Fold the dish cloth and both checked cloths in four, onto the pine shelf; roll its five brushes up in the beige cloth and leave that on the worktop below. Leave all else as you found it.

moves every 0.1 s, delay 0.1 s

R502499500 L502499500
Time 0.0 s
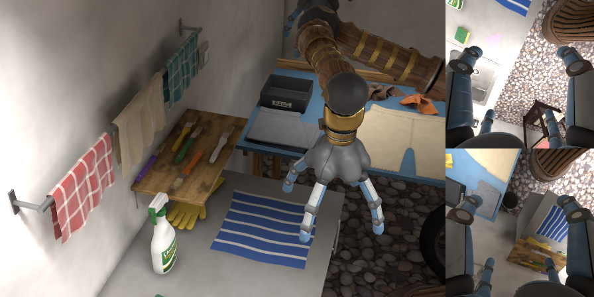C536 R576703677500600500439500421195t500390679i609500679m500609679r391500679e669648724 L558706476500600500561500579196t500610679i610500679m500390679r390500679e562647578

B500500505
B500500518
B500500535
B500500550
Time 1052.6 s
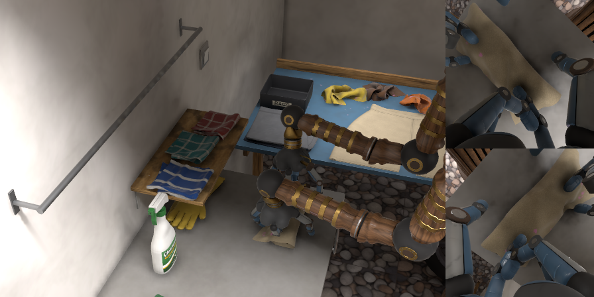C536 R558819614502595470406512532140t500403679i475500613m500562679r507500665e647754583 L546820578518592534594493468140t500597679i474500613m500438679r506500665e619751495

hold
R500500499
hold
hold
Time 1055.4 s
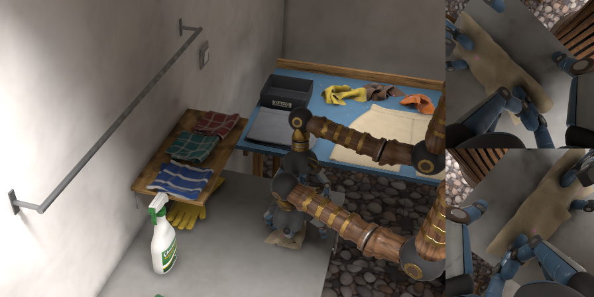C536 R564819612502596470406512532140t500403679i475500613m500562679r508500663e655755583 L556821575518592533594493468140t500597679i474500613m500438679r508499663e620754481

R503500498 L504500498
R503500498 L504500498
R503500499 L504500498
R503500499 L504500498
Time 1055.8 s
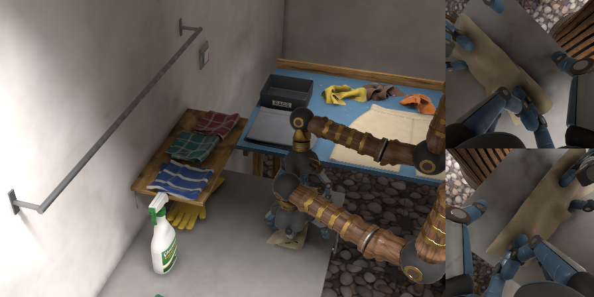C536 R565819611502596470406512532140t500403679i475500613m500562679r508500664e656755583 L557821574518592533594493468140t500597679i474500613m500438679r508499663e620754480

hold
hold
hold
hold
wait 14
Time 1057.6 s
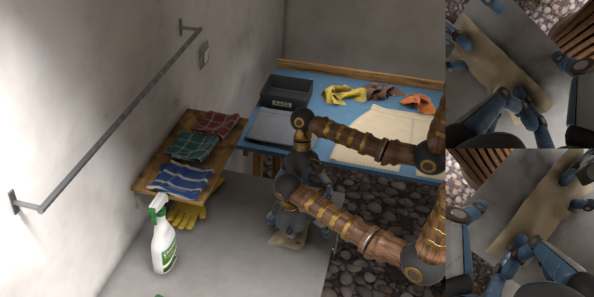C536 R565819611502595470406512532140t500403679i475500613m500562679r508500664e657755583 L558821574519592533594493468140t500597679i474500613m500438679r508500663e620755478

hold
hold
hold
hold
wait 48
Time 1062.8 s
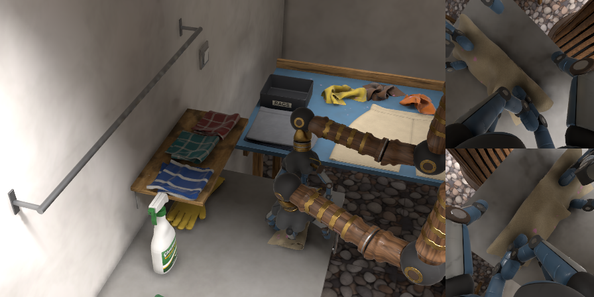C536 R565819611502595470406512532140t500403679i475500613m500562679r508500664e657755583 L558821574519592533594493468140t500597679i474500613m500438679r508500663e620755478

Rm500492500
hold
hold
hold
hold
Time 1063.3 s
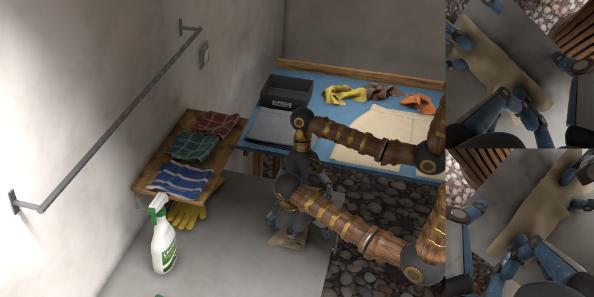C536 R565819611502595470406512532134t500403679i475500613m500556679r508500664e657755583 L558821574519592533594493468140t500597679i474500613m500438679r508500663e620755478

hold
hold
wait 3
Lm500510500
hold
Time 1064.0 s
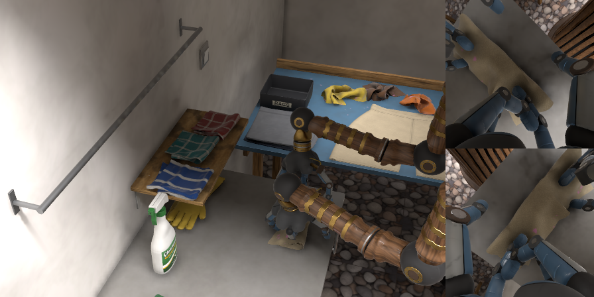C536 R565819611502596470406512532133t500403679i475500613m500556679r508500664e657755583 L558821574519592533594493468140t500597679i474500613m500438679r508500663e620755478

hold
hold
hold
hold
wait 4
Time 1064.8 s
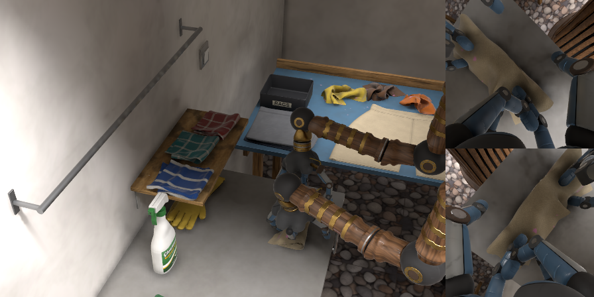C536 R565819611502596470406512532133t500403679i475500613m500555679r508500664e657755583 L558821574519592533594493468130t500597679i474500613m500447679r508500663e620755478

hold
hold
hold
hold
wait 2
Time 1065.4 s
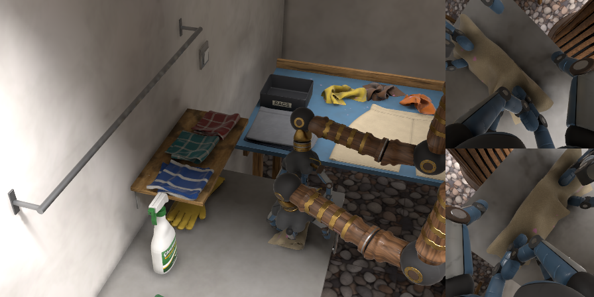C536 R565819611502595470406512532133t500403679i475500613m500555679r508500664e657755583 L558821574519592533594493468130t500597679i474500613m500447679r508500663e620755478

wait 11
R499500499 L500500499
R498500499 L498500500
R496500500 L496500500
R495500501500500499500 L496500501
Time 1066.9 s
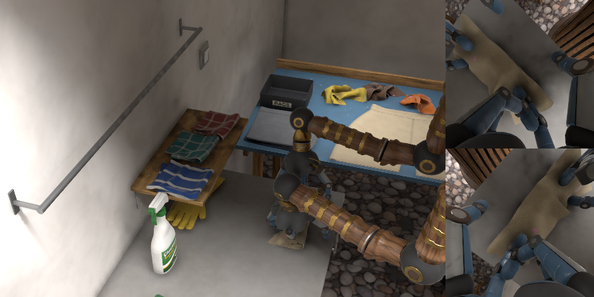C536 R565819611502595470406512532133t500403679i475500613m500555679r508499664e656755583 L557821574519592533594493468130t500597679i474500613m500448679r508500663e620754479

R495500501 L496500502
R496500500 L495500501500500501500
R497499500 L496500500
R497499500 L498500500r498500502
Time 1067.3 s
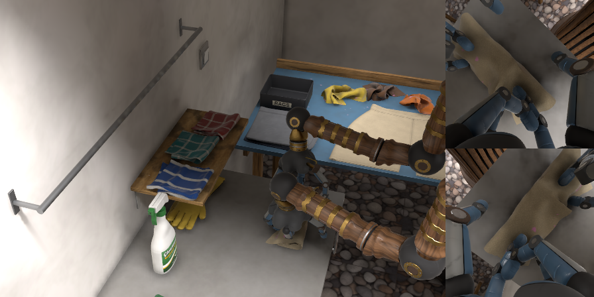C536 R563820612503595470406513532133t500403679i475500613m500555679r508499664e652755583 L555821575518592533594493468130t500597679i474500613m500448679r508500663e620754482

L499500500
Lr499500502
Lr499500501
hold
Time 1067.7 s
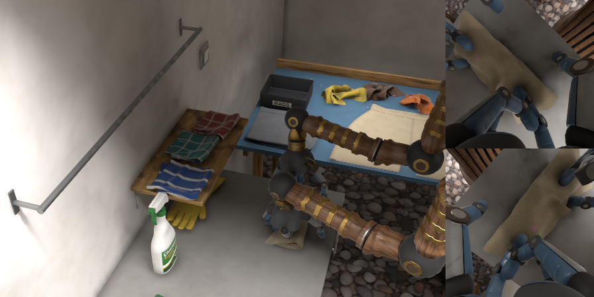C536 R562819612503595470406513532133t500403679i475500613m500555679r508499664e651755583 L554821575518593533594493468130t500597679i474500613m500448679r508500664e620754484

hold
Rm500491500
hold
Rm500491500
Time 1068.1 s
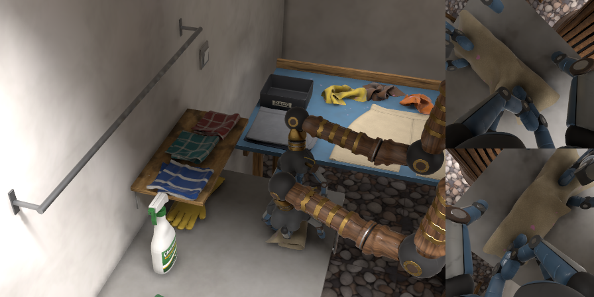C536 R562819612503595470406513532131t500403679i475500613m500554679r508499664e651755583 L554821575518593533594493468130t500597679i474500613m500448679r508500664e620754484

hold
hold
hold
hold
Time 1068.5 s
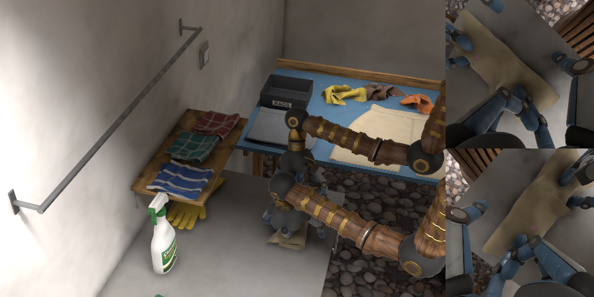C536 R562819612503595470406513532123t500403679i475500613m500545679r508499664e651755583 L554821575518593533594493468130t500597679i474500613m500448679r508500664e620754484

hold
hold
hold
hold
R501500499
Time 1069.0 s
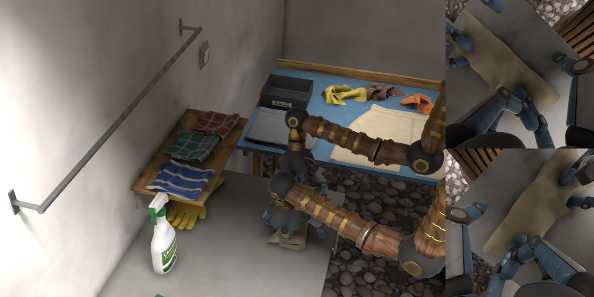C536 R562819612503595470406513532123t500403679i475500613m500545679r508499664e651755583 L554821575518593533594493468130t500597679i474500613m500448679r508500664e620754484

hold
hold
hold
Lm500508500
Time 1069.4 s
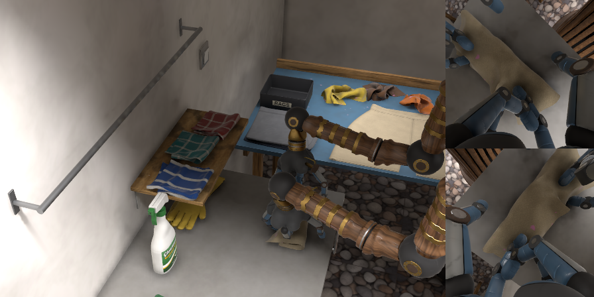C536 R562819613503595470406513532123t500403679i475500613m500545679r508499664e651755583 L554821575518593533594493468130t500597679i474500613m500448679r508500663e620754484

hold
hold
hold
hold
